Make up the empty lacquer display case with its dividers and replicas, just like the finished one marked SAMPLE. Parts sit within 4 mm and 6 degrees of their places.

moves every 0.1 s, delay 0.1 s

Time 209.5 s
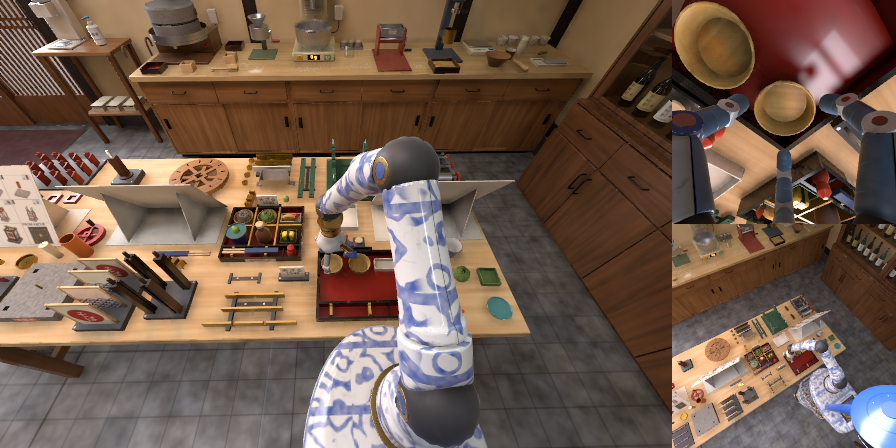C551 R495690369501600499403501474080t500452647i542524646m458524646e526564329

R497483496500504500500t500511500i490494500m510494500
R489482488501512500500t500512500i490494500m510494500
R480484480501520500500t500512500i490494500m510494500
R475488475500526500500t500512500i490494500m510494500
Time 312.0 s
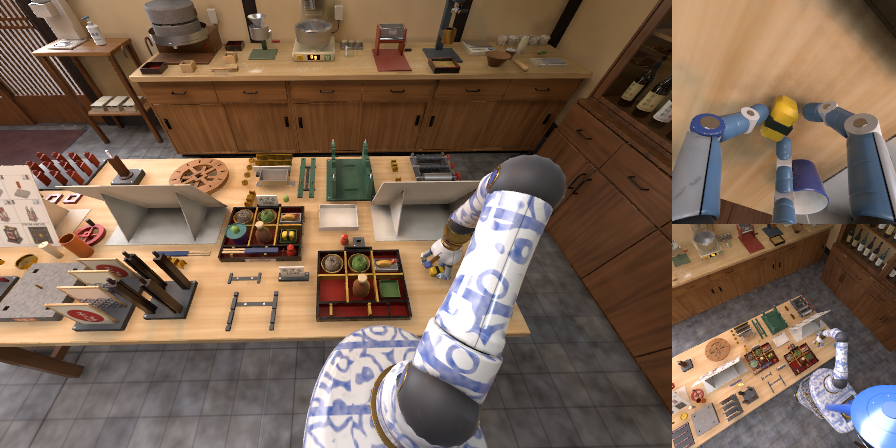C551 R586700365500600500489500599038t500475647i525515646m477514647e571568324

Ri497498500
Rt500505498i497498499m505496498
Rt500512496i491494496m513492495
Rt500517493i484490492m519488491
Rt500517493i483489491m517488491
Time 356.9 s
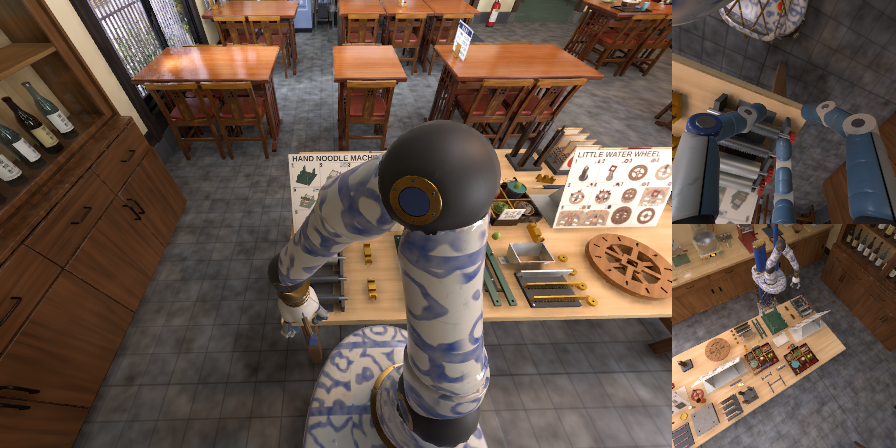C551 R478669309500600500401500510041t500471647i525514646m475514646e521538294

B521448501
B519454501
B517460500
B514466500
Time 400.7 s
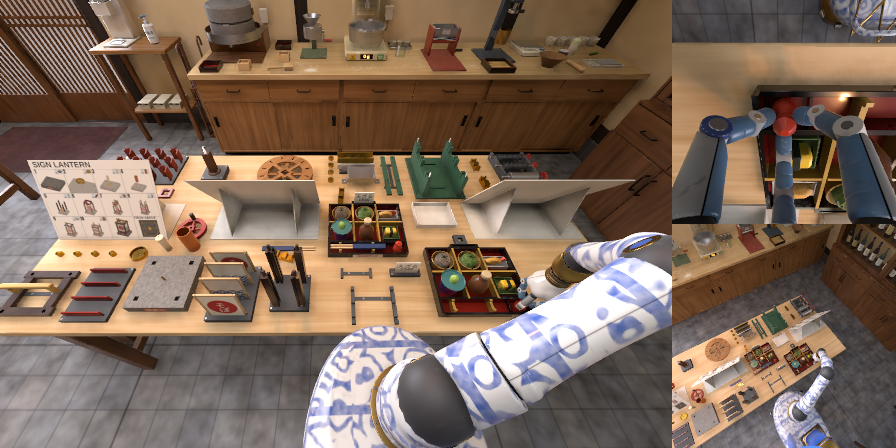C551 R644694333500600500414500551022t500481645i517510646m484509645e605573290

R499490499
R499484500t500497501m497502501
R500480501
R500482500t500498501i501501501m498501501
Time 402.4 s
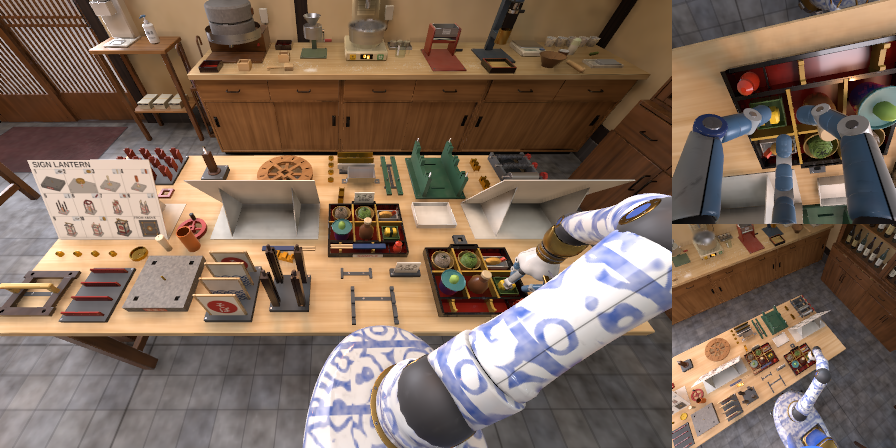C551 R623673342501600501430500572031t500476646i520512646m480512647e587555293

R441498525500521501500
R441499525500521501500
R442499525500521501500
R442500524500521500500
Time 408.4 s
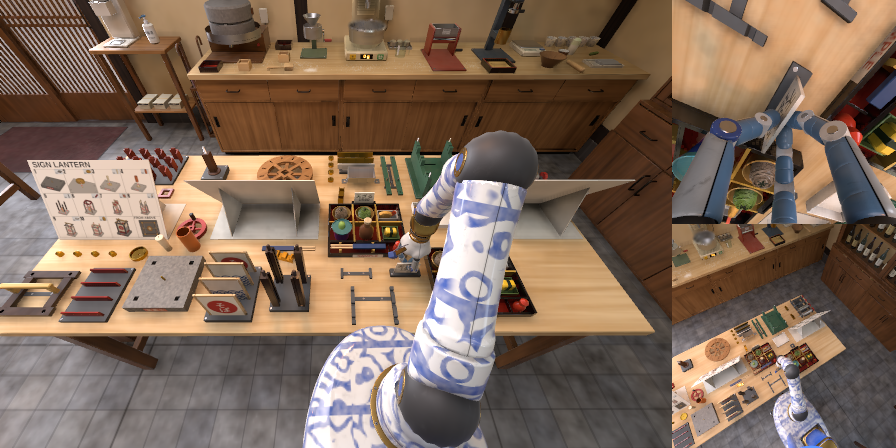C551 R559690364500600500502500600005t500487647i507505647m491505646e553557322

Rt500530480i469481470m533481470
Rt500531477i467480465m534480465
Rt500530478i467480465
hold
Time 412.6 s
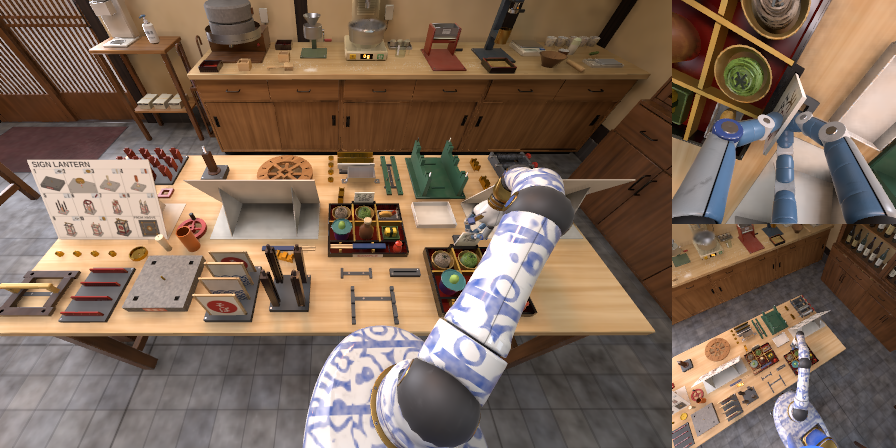C551 R617682389492600501502499600000t500491645i505504645m495504645e585585325

R496504500500500495500
R495502500500500494500
R496502500500500495500
R497501500500500497500
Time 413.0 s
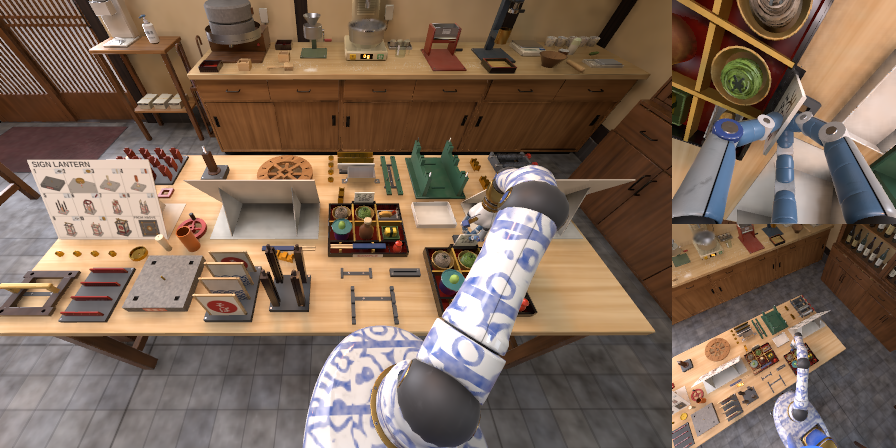C551 R616684389499600501502499600000t500491645i505504645m495504645e581581326

hold
hold
hold
R500503500
R500507500
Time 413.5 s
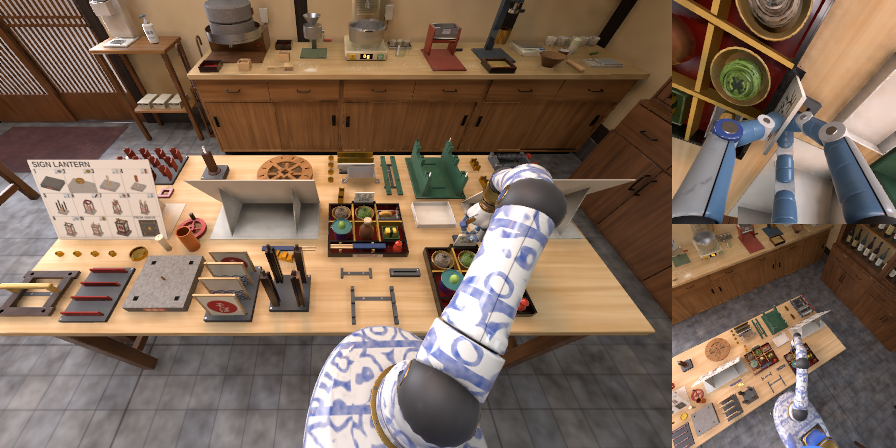C551 R616684389500600501502499600000t500491645i505504645m495504645e581581326

R500505500
hold
R500500500
hold
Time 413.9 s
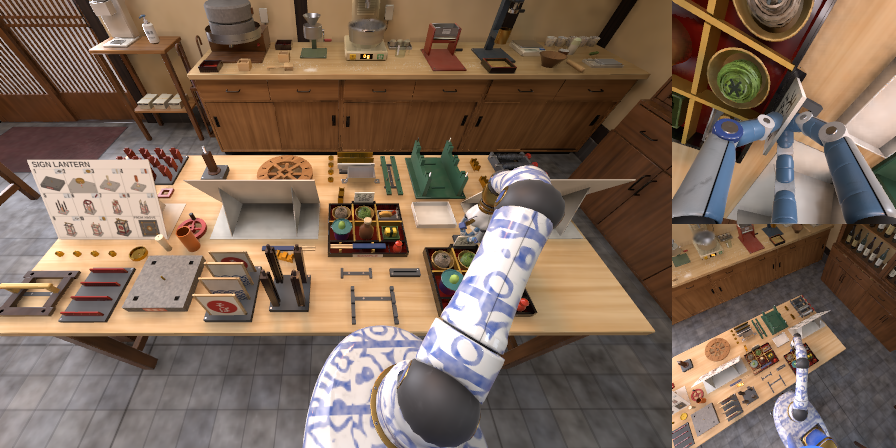C551 R616686389500600501502499600000t500490645i505504645m495504645e581582327

Rt500523485i473484475m527484476
Rt500508496i490494494m510494494
R500500501t500499500i501500500m499500500
Rt500499500i501500500m499500500
Rt500499499i501500499m499500499
Rt500499499i501501499m499501499
Rt500495500i506503500m495503500
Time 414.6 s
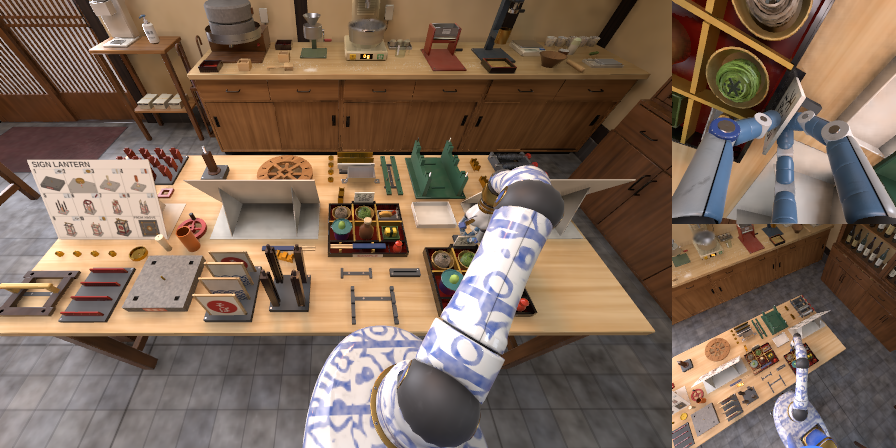C551 R616686389500600501502499600005t500487645i507506645m493506645e581582327

Rt500492500i508504500m492503501
R500499500t500493501i507503501
R500495500t500498501m495502501
R500490500i502501501m497501501
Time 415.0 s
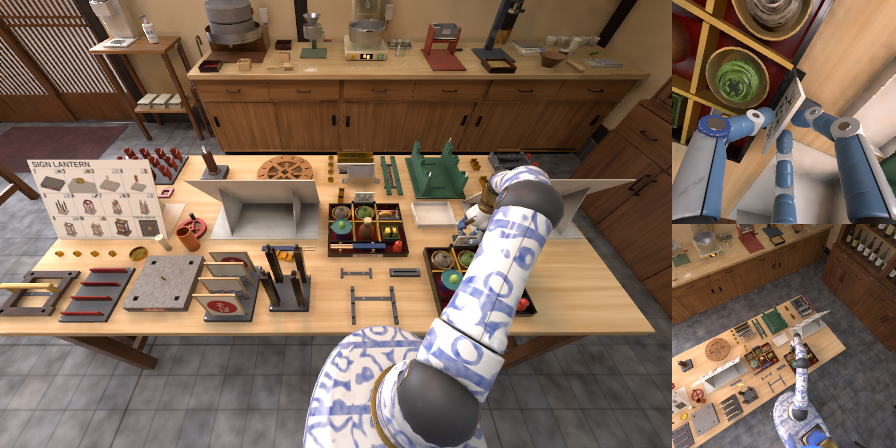C551 R616685389500600501502499600020t500480646i515509646m485509646e581582326

R500485500
R500482500i501500500
R500483500i501500500
R500488499
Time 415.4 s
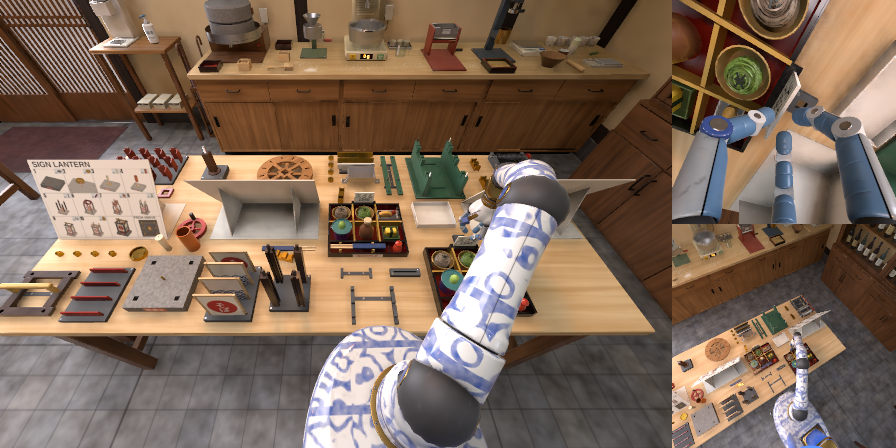C551 R616678389500600501502499600021t500481647i516509646m484509646e580578325

R500494500
hold
hold
hold
R491499499t500497500i503502500m497502500
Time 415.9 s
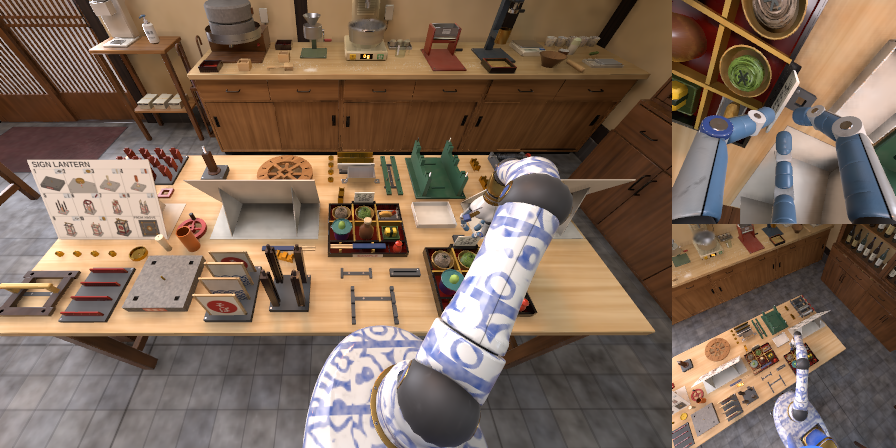C551 R616677389500600501502499600021t500481647i516509646m484509646e580577325

R480498499t500492500i508504500m492505500
R466497500t500488500i511506500m489506500
R455496500500499500500m491505500
R446495499
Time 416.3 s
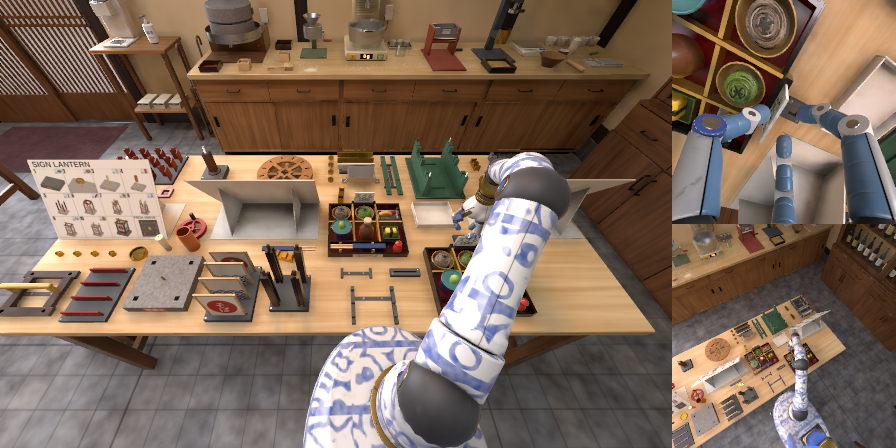C551 R604676389501600501502499600040t500471647i524514646m476514646e573570324

R440494499
R438494500
R439495500499499501500
R438495499
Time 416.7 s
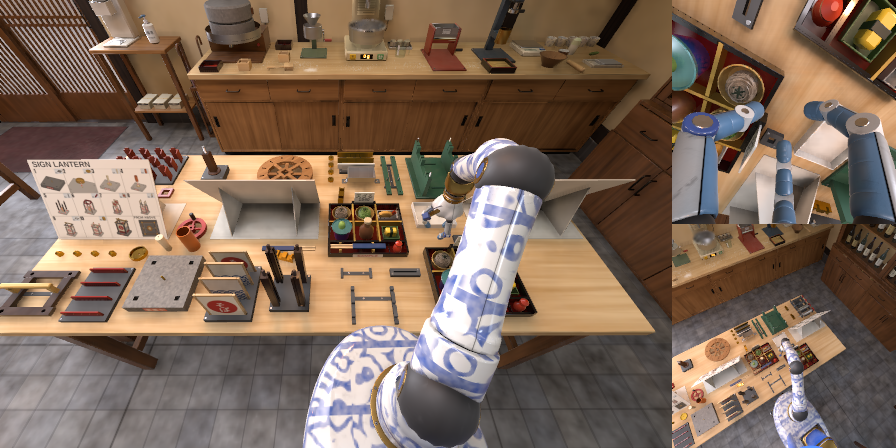C551 R578674389501600502501498600047t500468647i528516646m472516646e559562324

R438495499
R438495500
R439495500500499500500
R438494499
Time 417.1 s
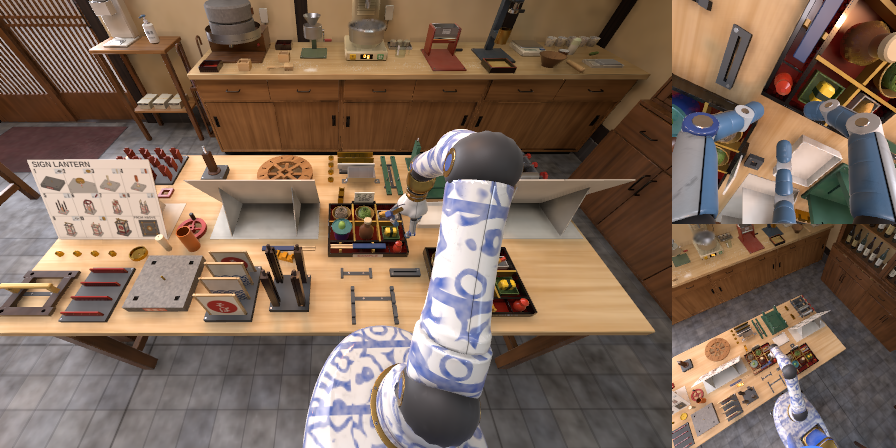C551 R550672388501600501500499600048t500468647i528516646m472516646e545557324

R438494499
R439495500499499501500
R439495500
R438495500
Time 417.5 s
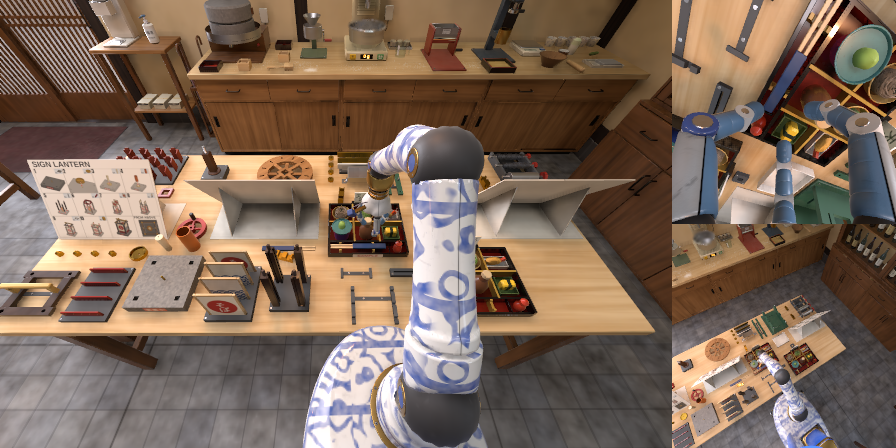C551 R522669388500600500499500600048t500468647i528516646m472516646e532557324

R438495499500499500500
R438495499
R438495500
R438495500
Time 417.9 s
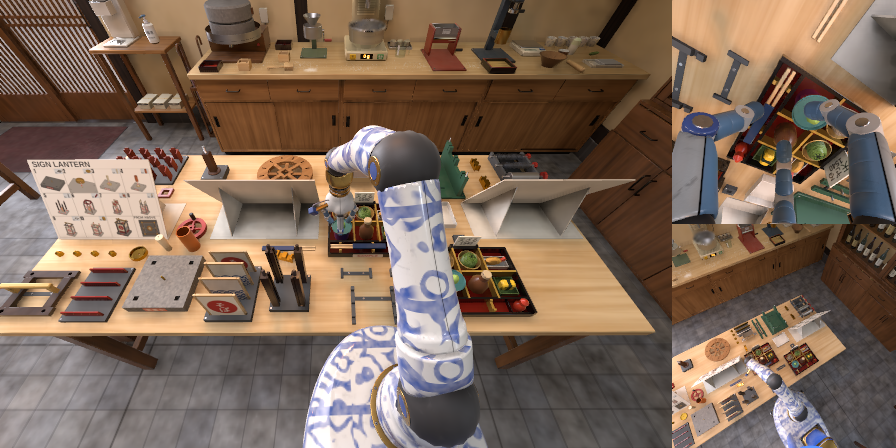C551 R495667387501600500498500600048t500468647i528516646m472516646e518560324

R439495499
R444495499500499501500
R451495500
R463497500
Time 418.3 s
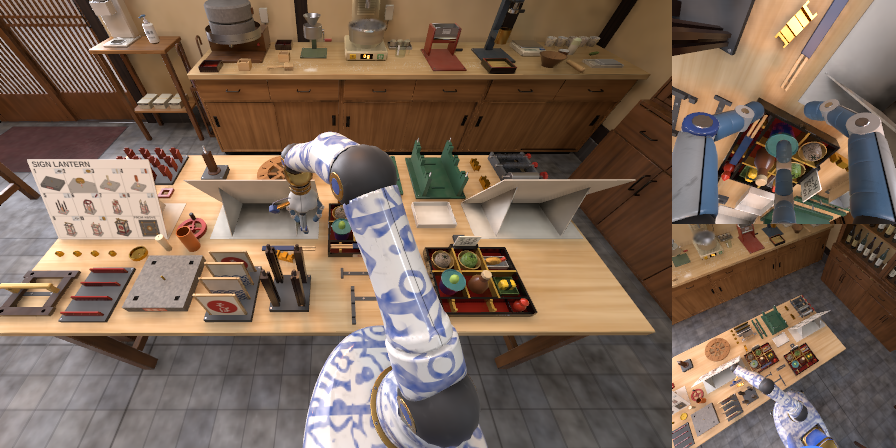C551 R469665387500600499497501600048t500468647i528516646m472516646e506567325

R476498499
R489499500
hold
R500500500
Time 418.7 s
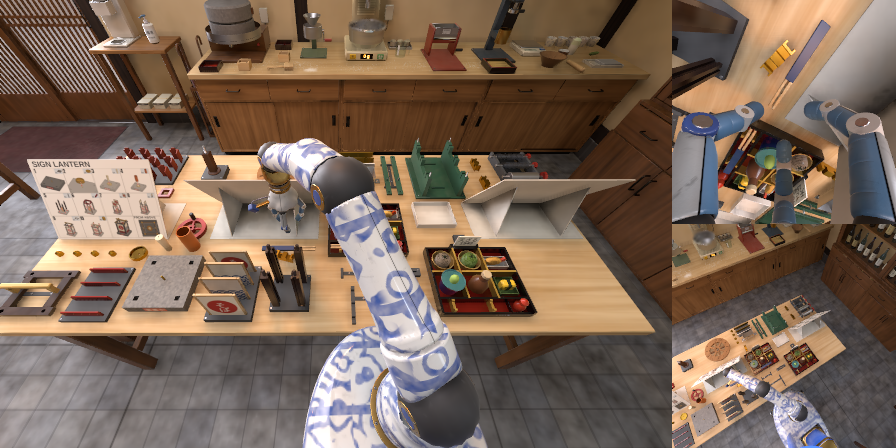C551 R460664387500600499497501600048t500468647i528516646m472516646e502570325

hold
B500501500
B501508499
B504519496
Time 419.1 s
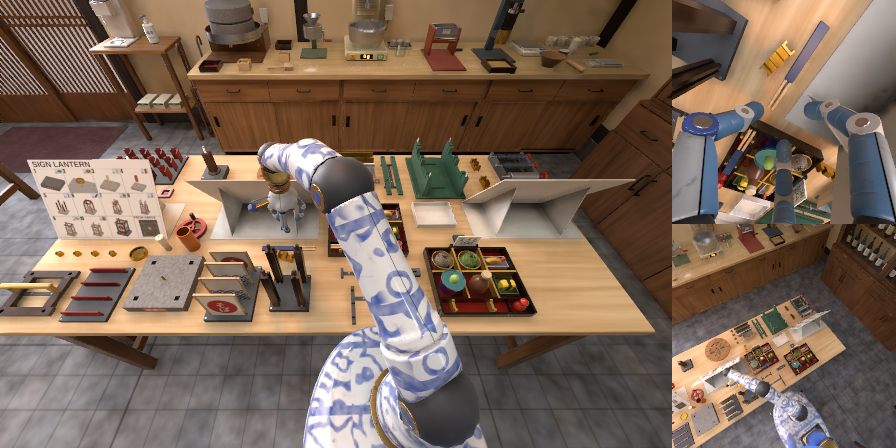C551 R459664387500600500497500600048t500468647i528516646m472516646e501570325

B506530494
B508538493
B508541492
B508539493
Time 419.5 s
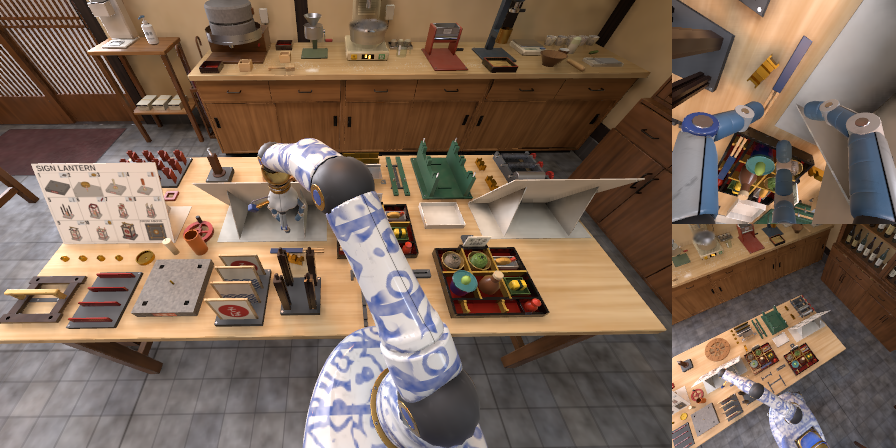C551 R460664387500600500497500600048t500468647i528516646m472516646e500569326

B506532494
B504520496
hold
hold
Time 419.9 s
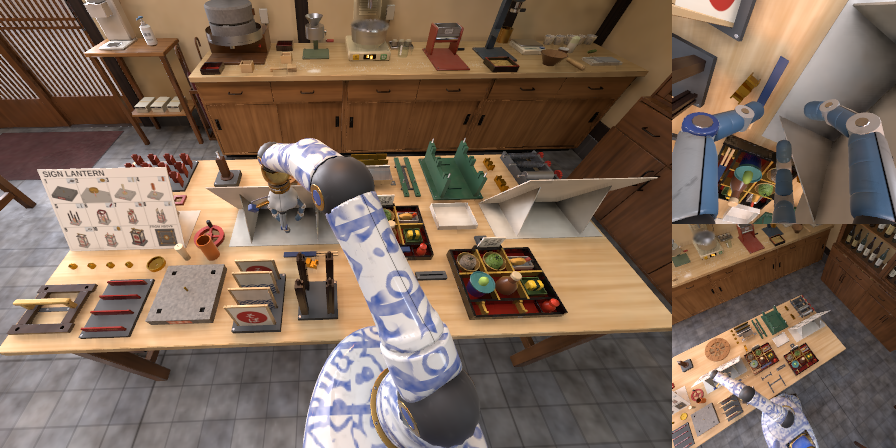C551 R460664387500600500497500600048t500468647i528516646m472516646e503569325

hold
hold
hold
hold
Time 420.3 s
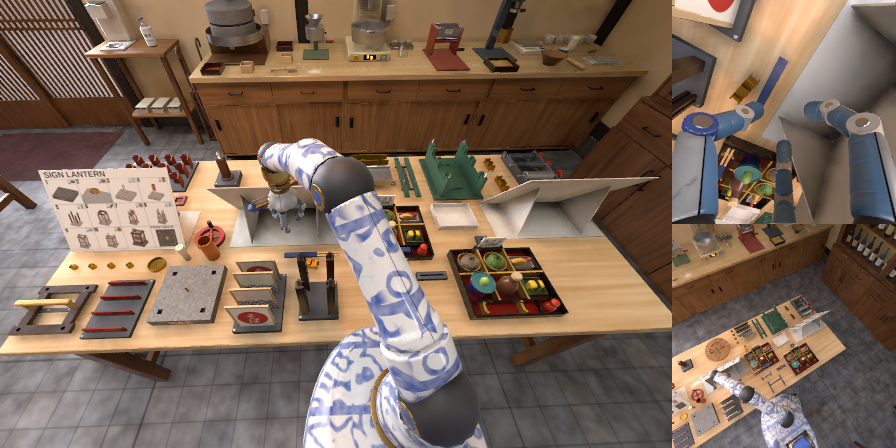C551 R460664387500600500497500600048t500468647i528516646m472516646e503569325

R501505495
R501512491
R500524492
R500536495
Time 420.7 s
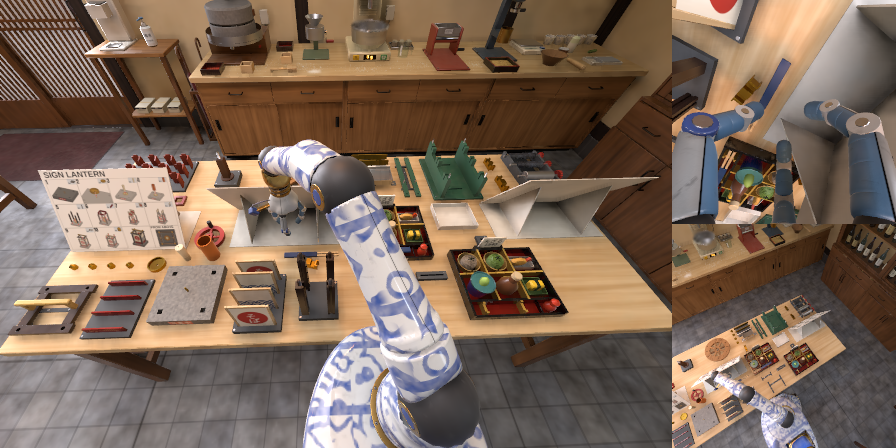C551 R460668384500600500497500600048t500468647i528516646m472516646e502570325

R500544497
R501545498
R501542499
R500539500
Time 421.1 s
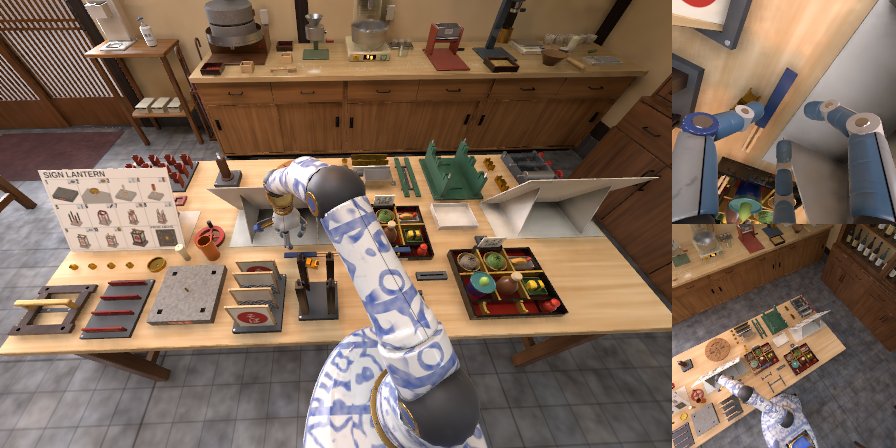C551 R460687383500600499497501600048t500468647i528516646m472516646e499580329

R500530500
R500520500
R500510500
R500502500
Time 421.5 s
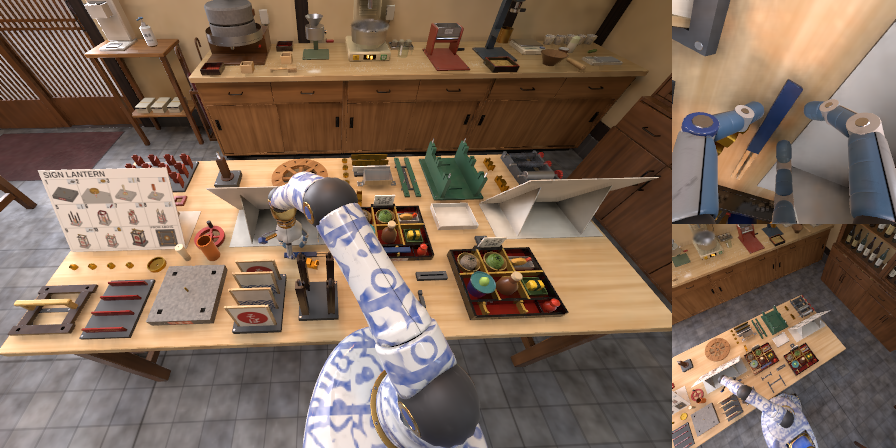C551 R460699383500600499497501600048t500468647i528516646m472516646e497586331

hold
hold
hold
R500501500
R500503500
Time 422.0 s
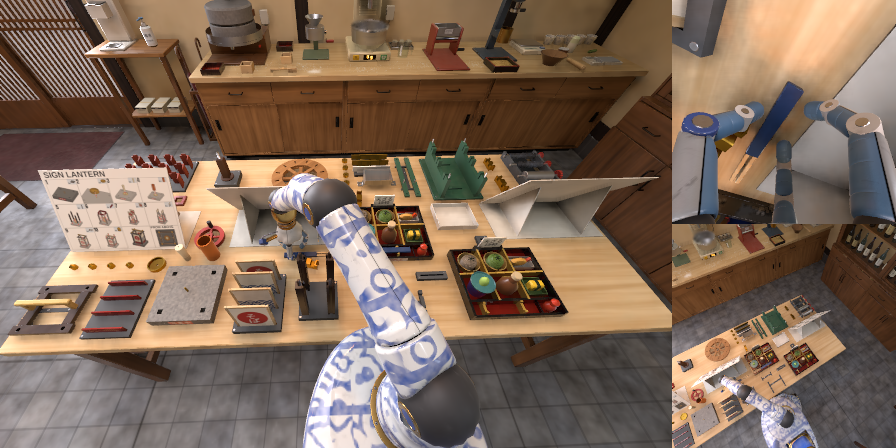C551 R460700383500600500497500600048t500468647i528516646m472516646e497586331

R500505500
R500506500501501500500
R500505500
R499505499
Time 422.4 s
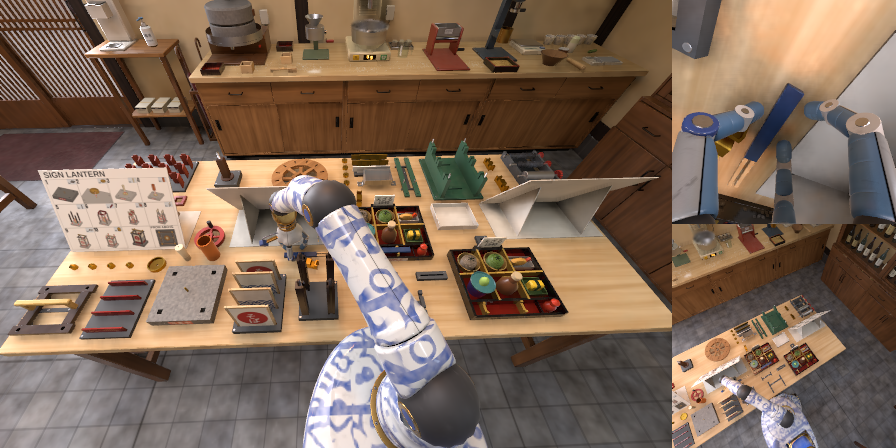C551 R460702383500600500498500600048t500468647i528516646m472516646e497587332

R499505500
R500505500
R500505500
R500500500
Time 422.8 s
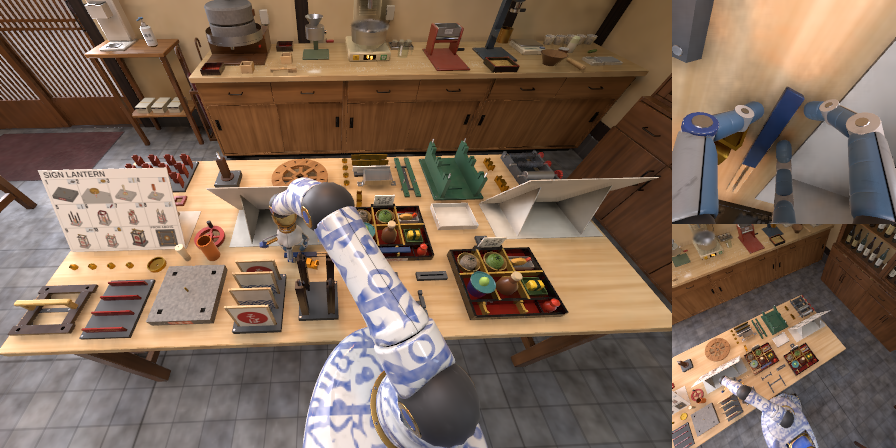C551 R460704383500600501498499600047t500468646i528516646m472516646e496589332

hold
hold
hold
hold
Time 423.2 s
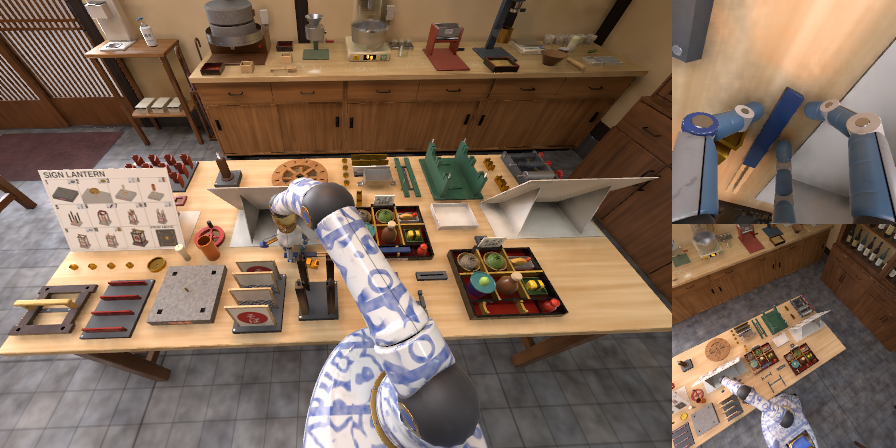C551 R460703383500600500498500600048t500468647i528516646m472516646e496588332

hold
Rt500504500i497498500m504498500
Rt500505500i496498500
R500499500t500505500m504498500
Rt500505500i496498500m504498500
Rt500505500i496498500m504498500
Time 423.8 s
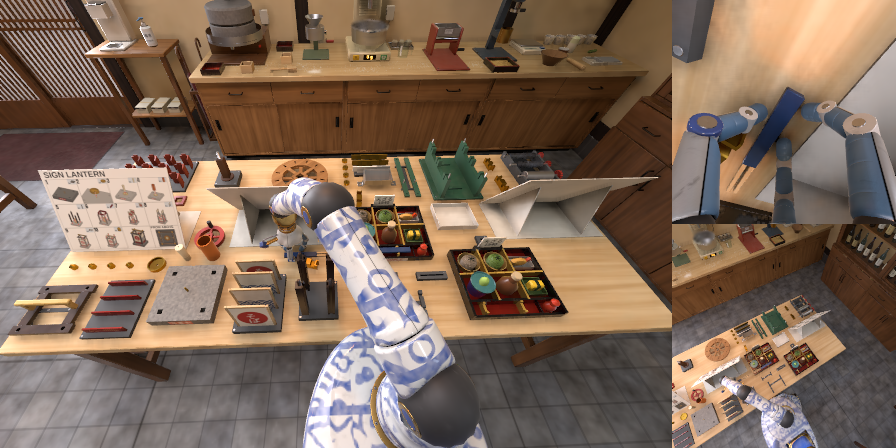C551 R460703383500600500498500600039t500473647i524514646m476514646e496588332

Rt500505500i496498500m504498500
R500500500t500505500i496498500m504498500
Rt500505500i496498500m504497500
Rt500499500i496497500m504497500
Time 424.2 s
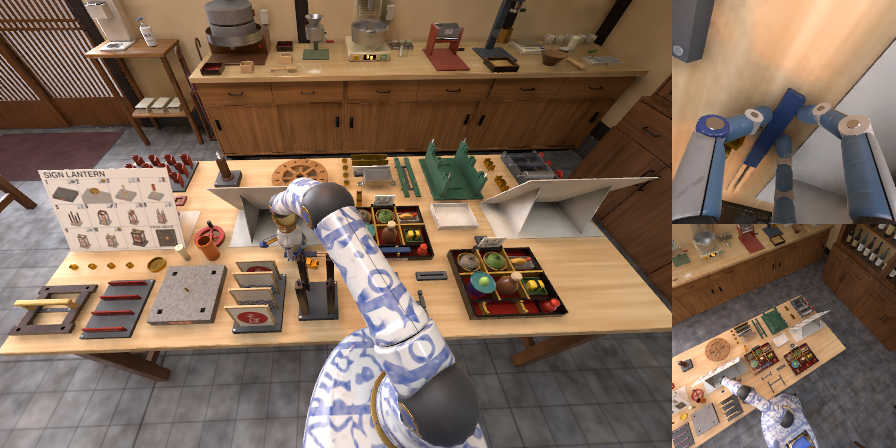C551 R460703383500600501498499600029t500479647i520512647m481512647e496588332

Ri496497500m505497500
Rt500499499i495496499m501499499
Ri498498499
Rt500508498i495496497m507495497
